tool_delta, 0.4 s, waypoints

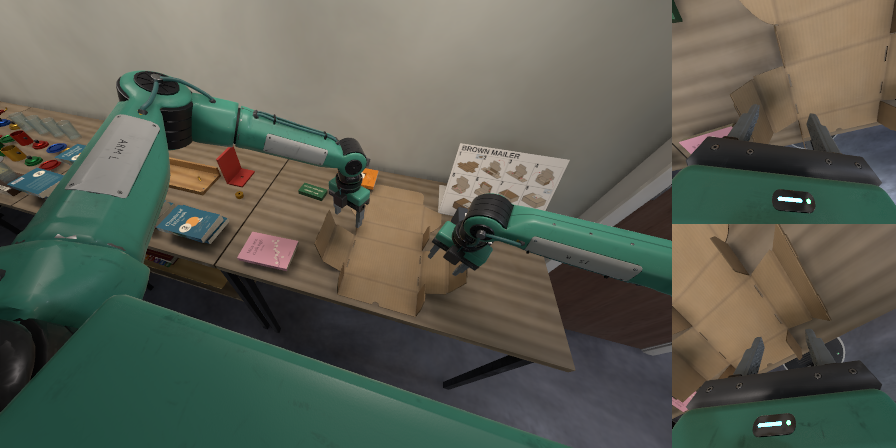R 284 557 330, -2 99 12, 75 9 -66, 62. L 36 555 489, 2 100 -2, 74 -3 -67, 72. Base. Camera 711, 0 77 64, 100 0 0

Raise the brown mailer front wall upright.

R415494527510515566509 L563551532503499570516 B500500500
